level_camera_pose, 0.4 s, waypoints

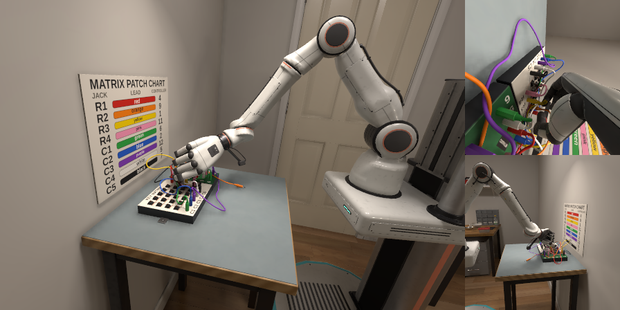R -173 344 697, -83 54 16, -19 0 -98, 5, tips 24 48 155, 25 86 157, 9 62 105, -14 58 94, -30 55 85. Base. Camera 413, 3 34 94, 100 -9 0
R457586424417554516481500402005t500500500i500500500m500500500r500500500l500500500 B500500500

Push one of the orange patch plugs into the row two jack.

R457586424417554516481500402000t500504500i501493500m500501501
